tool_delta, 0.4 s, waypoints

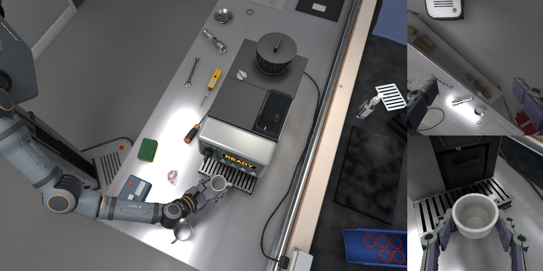R 28 1008 236, 67 50 55, 63 0 -77, 59. L -441 614 963, 0 100 0, -36 0 93, 106. Camera 1113, -2 92 40, 100 2 0

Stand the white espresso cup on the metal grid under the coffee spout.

R525481562500500500491 L500501500500500500500
